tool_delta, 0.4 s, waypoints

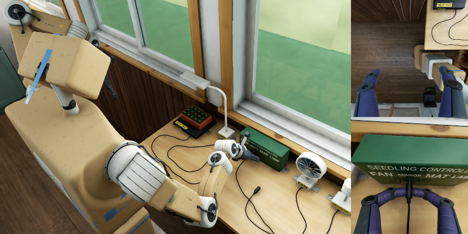R 195 1022 861, 50 73 45, 67 -1 -74, 8, tips 0 -13 129, 0 11 130. L -413 762 1076, 0 100 0, 70 0 -71, 126, tips 0 75 146, 0 -74 147. Base. Camera 1058, -9 66 74, 99 13 0

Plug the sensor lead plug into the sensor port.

R505500503500500500492t500516490i500477483 L500500500 B500500500
